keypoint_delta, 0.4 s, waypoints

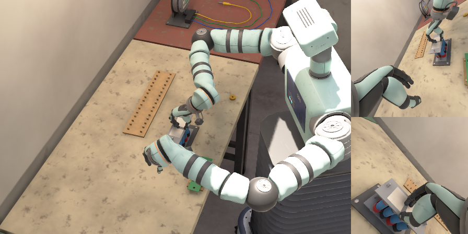R -42 1323 1244, 0 100 2, -93 -1 37, 17, tips 12 20 104, 17 47 101, 3 54 102. L -120 1228 985, 0 100 1, 56 0 -83, 30, tips 13 -18 104, 18 -61 106, 4 -60 106. Base. Camera 1422, -3 71 70, 100 5 0

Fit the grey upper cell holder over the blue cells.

R497505501506501498491500504t501501499i500513503m500508502 L497501502499499501504500494t500500500i500500500m500500500 B500500500
